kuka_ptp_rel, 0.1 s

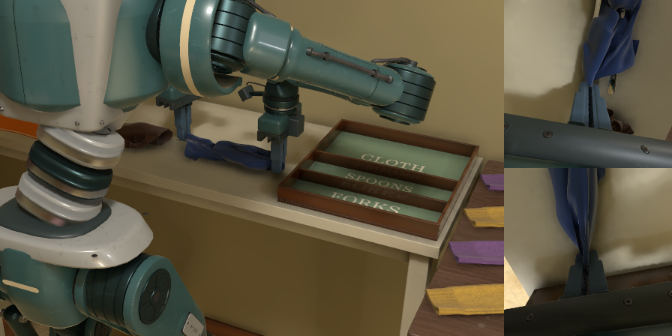R joints 55 51 -79 114 63 -83 -25, 380 -200 21, 0 1 -100, 100 -6 0, 5. L joints 71 20 -94 91 73 -80 -31, 432 35 27, -2 -2 -100, -97 25 1, 2. Torso joints 376. Base. Camera -886 -650 719, 82 33 -46, 38 -93 1

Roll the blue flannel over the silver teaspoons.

R: GRIP(0.0)
L: GRIP(0.1)
